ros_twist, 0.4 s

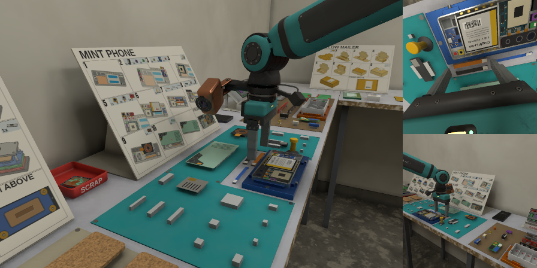R 575 -210 30, 0 0 -100, 1 100 0, 91. Camera 406 419 275, 44 -84 -31, -89 -46 0

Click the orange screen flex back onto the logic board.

twist: {linear: {x: 0.000, y: 0.001, z: -0.009}, angular: {x: 0.00, y: 0.00, z: 0.00}}
gripper: {position: 0.091}
